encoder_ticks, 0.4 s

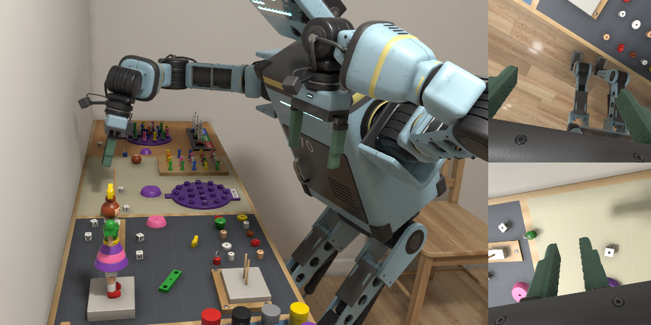R joints 114 53 -80 103 80 -80 64, 571 -260 107, 27 12 -96, -21 -96 -18, 23. L joints 156 60 -88 132 126 -102 76, 321 244 281, 0 0 -100, 0 -100 0, 110. Torso joints 366. Base. Camera 892 926 576, -49 -80 -35, -86 50 8
3345,2650,1134,3221,2962,1138,2773,23,3821,2735,1047,3553,3481,891,2913,110,366,0,0,2048

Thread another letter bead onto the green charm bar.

3332,2478,1126,3047,2997,1173,2588,23,3823,2735,1048,3552,3483,890,2913,110,365,0,0,2048
